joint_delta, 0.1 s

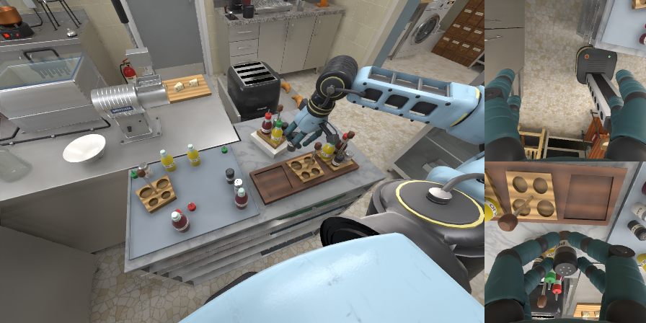R joints 69 100 -67 129 -91 81 125, 371 -390 213, 18 -2 -98, 8 100 0, 7, tips 18 -13 128, 19 10 128, -19 21 131, -19 -21 131. L joints 10 120 7 116 -56 92 -64, 357 359 357, 0 0 -100, 0 -100 0, 112, tips 19 66 131, 19 -66 131, -19 -66 131, -19 66 131. Torso joints 801. Base. Head -30 52. Camera 117 -38 614, 53 -31 -79, -50 -87 0

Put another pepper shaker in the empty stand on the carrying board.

R526657443533542451381499t500500500i500500500m500488496r500512496 L498501501500499498500500 B500500500 E500500
